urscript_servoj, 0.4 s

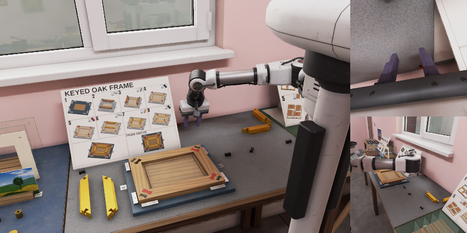R joints 36 93 -96 101 -104 76 -110, 802 135 71, 30 2 -95, 3 100 3, 42. Torso joints 626. Base. Camera -177 466 613, 87 -23 -44, -28 -96 -5
servoj([0.6227, 1.6213, -1.6700, 1.7650, -1.8152, 1.3187, -1.9216])
rq_move(158)
set_torso([0.626])
set_base([0.000, 0.000, 0.0000])

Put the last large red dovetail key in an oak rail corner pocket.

servoj([0.6052, 1.6008, -1.6825, 1.5112, -1.8072, 1.1904, -2.3157])
